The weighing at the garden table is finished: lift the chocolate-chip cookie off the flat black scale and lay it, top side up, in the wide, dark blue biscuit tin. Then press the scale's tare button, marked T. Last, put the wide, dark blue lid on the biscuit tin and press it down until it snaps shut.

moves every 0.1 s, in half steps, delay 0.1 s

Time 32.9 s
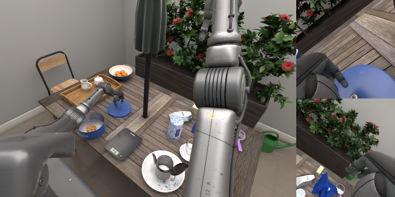C539 R557544405500600500560500580114t518487647i525624648m505625649r485625645l467623622e544554328 L451726508500600500441500420022t518472648i518416650m507449589r488452579l474453571e403670409

L500520496
L501530494
L501532494
L501522494
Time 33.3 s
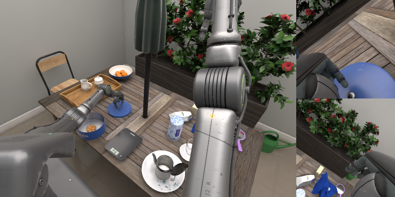C539 R557544405500600500560500580114t518487647i525624648m505625649r485625645l467623622e544554328 L451730508500600500440500420022t518472648i518416650m507449589r488452579l474453571e404671409

hold
hold
hold
Li499500500
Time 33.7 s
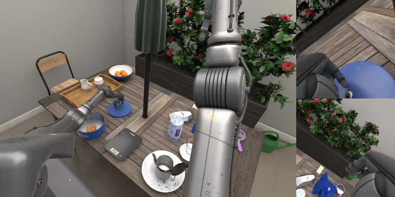C539 R557543404500600500560500580114t518487647i525624648m505625649r485625645l467623622e544554328 L451731508500600500441500420022t518472648i518416649m507449589r488452579l474453571e405671408

Lt500500499
Lt500495500i500504500
Lt500494500i500506500
hold
Lt500494500i500507500
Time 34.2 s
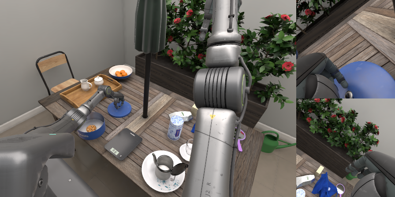C539 R557544405500600500560500580114t518487647i525624648m505625649r485625645l467623622e544554328 L451731508500600500440500420020t518470648i518417650m508449589r488452579l474453571e405672408

Lt500494499i500508499
Lt500494499i501509499
Lt500500499i501510499
hold
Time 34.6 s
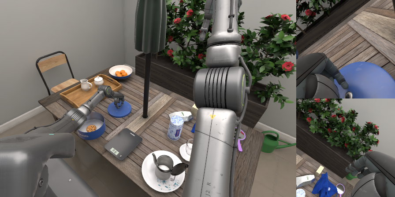C539 R557544405500600500560500580114t518487647i525624648m505625649r485625645l467623622e544554328 L452731508501600501440501420015t518466648i517419650m508449589r488452579l474453571e405672408

Li501510499
L497506494i501510499
Lt501500500i501510499
Li502511498
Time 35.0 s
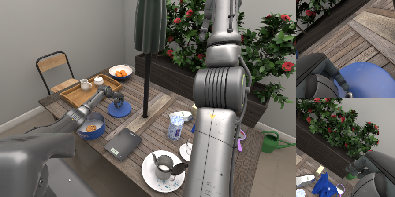C539 R557544405500600500560500580114t518487647i525624648m505625649r485625645l467623622e544554328 L452731508501600501440501420014t517468648i518424651m508449589r488452579l474453571e405672408

Li502512498
hold
Li501508499
Lt500497500i501507498m500500499r500500499
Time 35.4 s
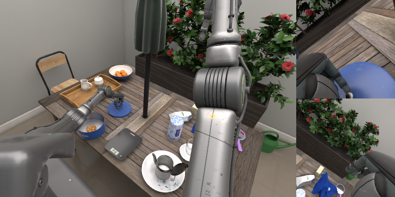C539 R557544405500600500560500580114t518487647i525624648m505625649r485625645l467623622e544554328 L451731508501600501441501420011t518468648i519431651m507448589r488452579l474453571e405672408

Lt500489498i502514495m500500497r500500497l501500498
Lt501482496i503520492m500500496r500500496l501500497
L497496492t502481494i504522491m500500496
L497476492t502481494i504523491m500500496r500500496l501499497
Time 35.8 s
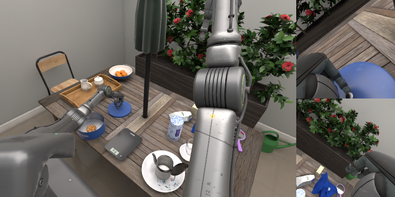C539 R557544405500600500560500580114t518487647i525624648m505625649r485625645l467623622e544554328 L451731508501600501441501420008t518466648i519432650m508448586r488452577l475453569e405671408

L499446494m500500496l501499497
L500410498t501487497i503516495m500500496r500500497
L493390487t501484496i503517494m500500496r500499497l500500497
L483386470500498500500t502482495i504519493m500500496r500499497
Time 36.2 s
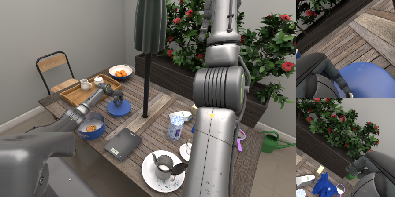C539 R557544405500600500560500580114t518487647i525624648m505625649r485625645l467623622e544554328 L451724508500600500441500420008t518466648i519434650m508448581r488452573l475452565e403671409

L461406446500496500500t502479494i503521492m500500496r500499497l500500497
L442440423498492500500r500499497l500499498
L426468403498492500500m500499498l500499498
L423482393498492500500m500499498r499499498
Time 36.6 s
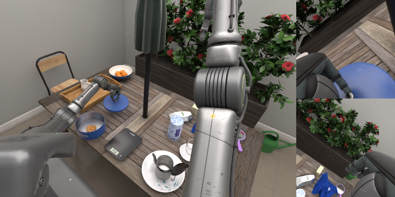C539 R557544405500600500560500580114t518487647i525624648m505625649r485625645l467623622e544554328 L446708500500600501443501418008t517467648i519434650m508448577r489451569l475452562e389670406

L421486391498492500500
L421488391498492500500
L419488391498490500500t503480495i504520492m500499499r500498499l500499499
L419486391498490500500
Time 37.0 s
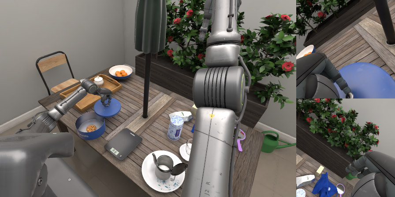C539 R557543405500600500560500580114t518487647i525624648m505625649r485625645l467623622e544554328 L432705482500600501447501415008t517467648i519434650m508447575r488450567l474451561e365671396

L421486393498490500500
L421486395498492500500
L426490401496492500500
L434492410496494500500t503479494
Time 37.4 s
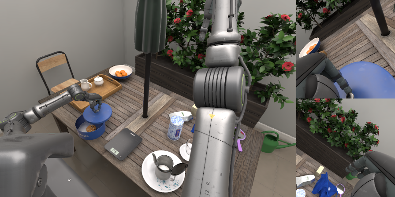C539 R557543405500600500560500580114t518487647i525624648m505625649r485625645l467623622e544554328 L418703464500600501452501412009t518467648i521434650m508446574r488449567l474450560e341659384

L452504430
L472522457498498500500
L488528479
L497520494
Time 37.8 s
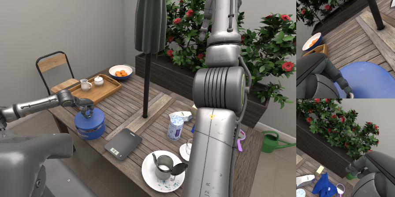C539 R557543404500600500560500580114t518487647i525624648m505625649r485625645l467623622e544554328 L409704451500600500455500411009t518467648i521434650m508446574r488449567l474450560e327645376

L498506496t504479494
hold
hold
hold
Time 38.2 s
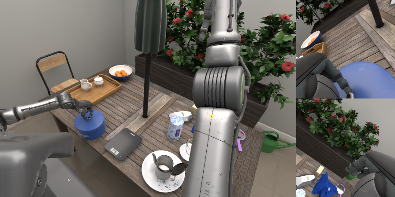C539 R557544405500600500560500580114t518487647i525624648m505625649r485625645l467623622e544554328 L408707451500600500455500411009t518467648i521434650m508446574r488449567l474450560e327647375

hold
L500506504
L499516508
L499522506t505479494
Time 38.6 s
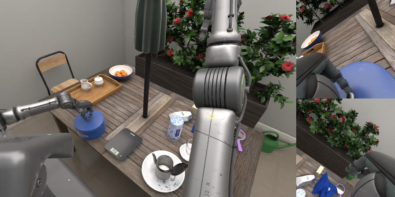C539 R557544405500600500560500580114t518487647i525624648m505625649r485625645l467623622e544554328 L408707451500600500455500411009t518467648i521434650m508446574r488449567l474450560e328648375

L500522502
L500520498
L500518496
L500516496
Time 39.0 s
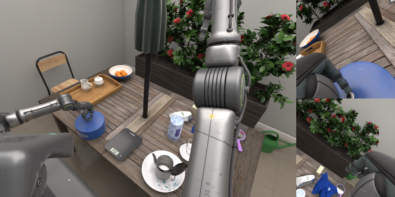C539 R557544405500600500560500580114t518487647i525624648m505625649r485625645l467623622e544554328 L408712452500600500455500411009t520467648i521434650m508446574r488449567l474450560e329653374

L500514496
L500514496
hold
hold
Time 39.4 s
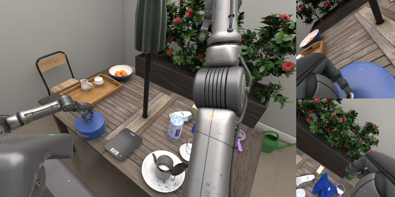C539 R557543404500600500560500580114t518487647i525624648m505625649r485625645l467623622e544554328 L408713452500600501455501411009t520467648i521434650m508446574r488449567l474450560e330656373

Lt500480494i502521491
hold
Lt500484496i501515494
L498506496t501494499i501505499
L496498496t502500500i501499500
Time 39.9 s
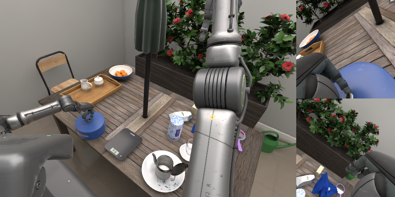C539 R557544404500600500560500580114t518487647i525624648m505625649r485625645l467623622e544554328 L408713452500600500455501411009t518468648i520435650m508446574r488449567l474450560e330656374

Li501499500
L498498496t501500500i501499500
Lt500501500i500499500
L501494494t500503500i500496500
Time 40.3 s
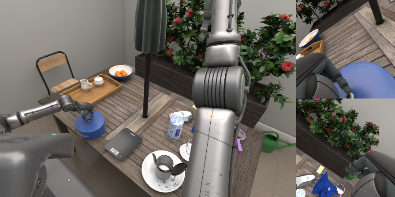C539 R557544405500600500560500580114t518487647i525624648m505625649r485625645l467623622e544554328 L408713452500600500455500411012t519469648i521434650m508446574r488449567l474450560e330655374

L501480494t500506500i499491500m500502503r500502503l501502502
L500458496t500508500i498483499m500500505r500503504l500502503
L497430492t499508500i497483499m500502509r500502507l501502507
L491410483t499504499i498490499m500500506r500501505l501501506
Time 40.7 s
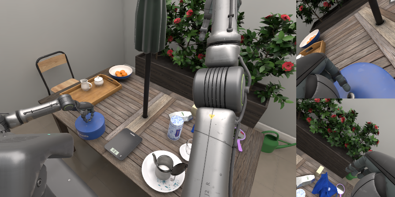C539 R557544405500600500560500580114t518487647i525624648m505625649r485625645l467623622e544554328 L408711452500600500455500411021t519475648i520425650m508447577r488451569l474452562e329652374

L488408473t499501500i499497500m500500507l501501503
L487416469t500498500i500501500m500500506r500500502l500500502
L487432469t500497500m500500503r500500502l500500502
L488444473t500497500m500500502r500500502
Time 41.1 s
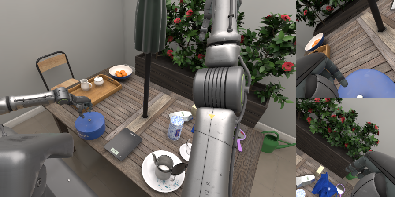C539 R557544405500600500560500580114t518487647i525624648m505625649r485625645l467623622e544554328 L406696449500600500455500411029t518478648i518414649m508448586r488452574l474453567e324626377

L492460479t500497500m500500501r500500502l500500502
Lt500497500r500500502
Lr500500502l501500502
hold
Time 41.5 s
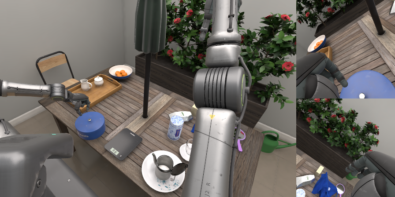C539 R557544405500600500560500580114t518487647i525624648m505625649r485625645l467623622e544554328 L405689445500600500455500411025t518474648i518415649m508448588r488452577l474453570e326601379

hold
hold
hold
hold
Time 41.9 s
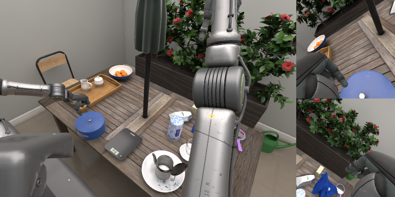C539 R557544405500600500560500580114t518487647i525624648m505625649r485625645l467623622e544554328 L405689446500600500455500411024t518473648i518415649m508448588r488452578l475453571e326601379

L497494492
hold
hold
hold
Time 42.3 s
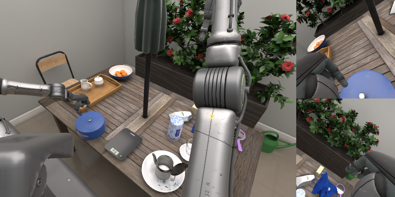C539 R557544405500600500560500580114t518487647i525624648m505625649r485625645l467623622e544554328 L405688445500600500455500411024t518473648i518415649m508448588r488452578l475453571e327599379

hold
hold
hold
hold
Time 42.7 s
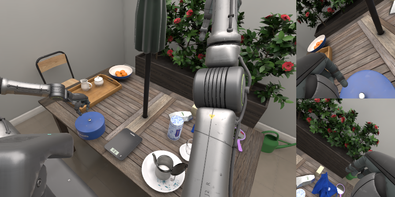C539 R557544405500600500560500580114t518487647i525624648m505625649r485625645l467623622e544554328 L405688445500600500455500411024t518473648i518415649m508448588r488452578l475453571e327598379

hold
hold
hold
hold
